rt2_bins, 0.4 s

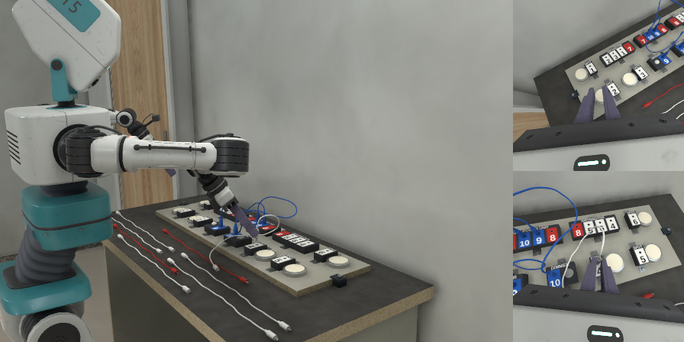R 515 -186 82, 53 -22 -82, -38 -92 0, 10. L 501 338 179, 52 -23 -82, -39 -92 0, 19. Base. Camera -234 -1322 554, 55 81 -21, 82 -56 -3

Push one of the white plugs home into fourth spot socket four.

0 128 128 126 128 128 128 255 128 128 128 128 128 128 218 128 128 128
